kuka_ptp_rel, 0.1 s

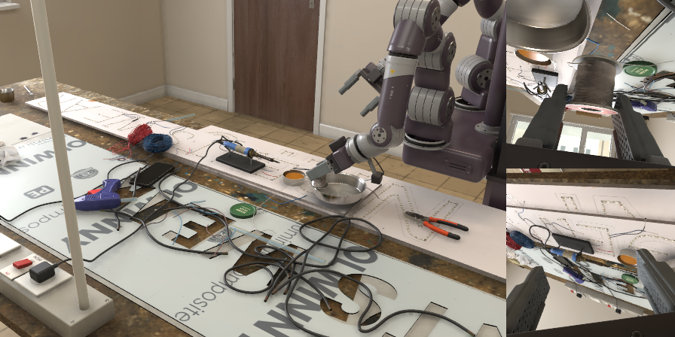R joints -47 -19 45 117 0 -8 -45, 332 107 203, 48 52 -70, -86 11 -50, 90. L joints 90 16 25 126 -96 -52 17, 232 470 128, 78 6 -62, -8 100 -1, 48. Torso joints 672. Camera -441 1611 743, 56 -72 -42, -79 -61 0

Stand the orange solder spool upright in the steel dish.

R: PTP_REL {A1 -0.02, A2 0.01, A3 0.00, A4 -0.01, A5 0.07, A6 0.01, A7 -0.06}
L: PTP_REL {A1 0.21, A2 -0.06, A3 0.35, A4 0.89, A5 -3.29, A6 -0.72, A7 -1.58}
L: GRIP(37.7)
